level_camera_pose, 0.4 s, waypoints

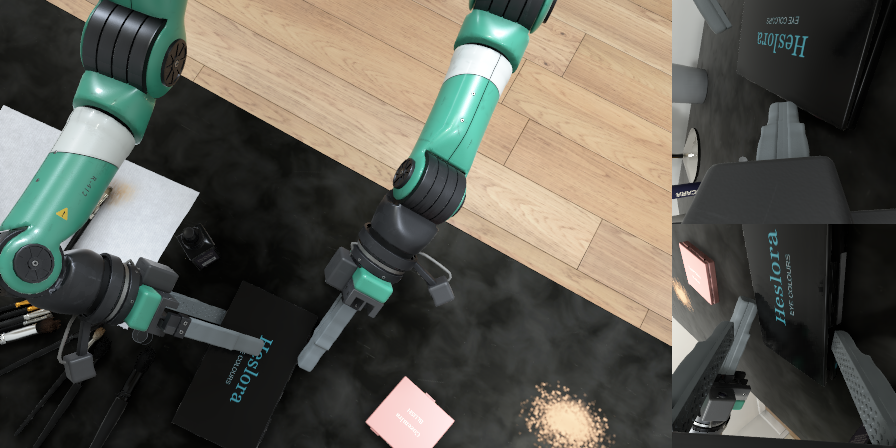R -113 803 92, 71 68 -17, -56 70 46, 80. L -26 829 62, -53 49 -69, -7 78 62, 0. Base. Camera 849, 1 97 26, 100 -1 0
R472701273571568483444570546080 L493707266447549431493578562000 B500500500

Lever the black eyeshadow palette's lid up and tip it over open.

R474701272576564486449571549080 L492708267445550433493577563000
